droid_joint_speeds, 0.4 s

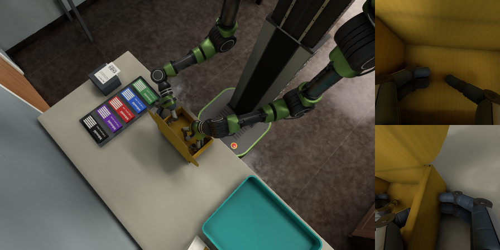R joints 18 -5 83 73 -87 34, 508 -165 823, 61 43 -67, 26 -90 -34, 10, tips 0 -16 129, 12 11 131, -12 11 131. L joints -27 -5 92 33 -51 92, 491 -12 808, 48 -1 -88, -4 -100 -1, 26, tips 0 22 130, 12 -21 130, -12 -21 129. Torso joints 695. Base. Camera 712 186 1943, -24 -23 -94, -72 69 2

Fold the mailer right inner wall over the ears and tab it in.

[0.04, 0.06, -0.08, 0.05, -0.14, -0.02, 1.00, 0.000, -0.014, 0.009, 0.000, 0.007, 0.005, 0.000, 0.010, 0.007, 0.00, 0.00, 0.00, 0.00, 0.00, 0.00, 0.74, 0.000, 0.000, 0.000, 0.000, 0.000, 0.000, 0.000, -0.002, 0.000, 0.000, 0.000, 0.000, 0.000]
